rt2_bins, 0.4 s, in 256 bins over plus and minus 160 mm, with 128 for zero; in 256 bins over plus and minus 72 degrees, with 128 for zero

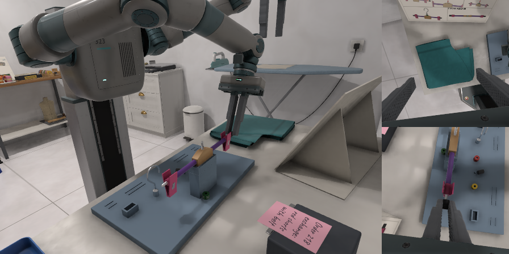R 581 70 127, 3 -42 -91, -100 -7 0, 13. L 560 369 396, 0 0 -100, 0 -100 0, 128. Camera 918 -494 396, -62 70 -36, 76 65 -5

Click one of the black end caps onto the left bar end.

0 128 122 128 128 128 128 254 128 128 128 128 128 128 0
